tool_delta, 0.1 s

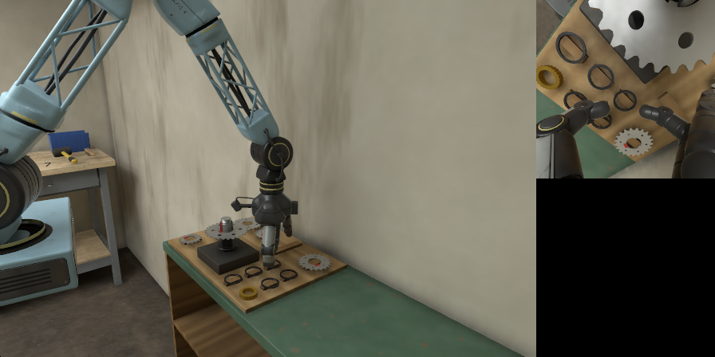R 4 460 873, 0 100 0, 15 0 99, 45, tips 0 -37 161, 30 121 160, 0 31 160, -30 123 159. Camera 505, 0 28 96, 100 2 0

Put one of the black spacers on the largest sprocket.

R500500508500500500501t500501498i500504496m500502500r500502499
